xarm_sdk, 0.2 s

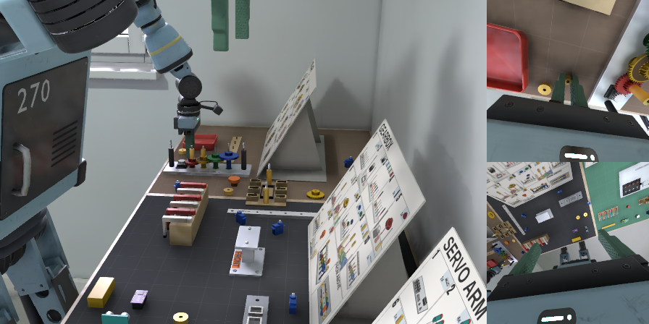R 430 -43 479, 0 0 -100, 0 -100 0, 110. L 106 682 20, 0 0 -100, 14 -99 0, 12. Base. Camera 650 -871 600, -22 91 -35, 97 24 0
right.set_servo_cartesian([430.1, -42.6, 478.7, -180.0, 0.0, 0.0])
right.set_gripper_position(850)
left.set_servo_cartesian([105.5, 682.0, 20.0, -180.0, 0.3, 8.2])
left.set_gripper_position(91)
base.move(0.0, 0.0, 0.0)

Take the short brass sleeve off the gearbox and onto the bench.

right.set_servo_cartesian([429.9, -42.5, 478.3, -180.0, 0.0, 0.0])
left.set_servo_cartesian([105.5, 682.0, 15.0, -179.9, 0.2, 8.2])
left.set_gripper_position(0)
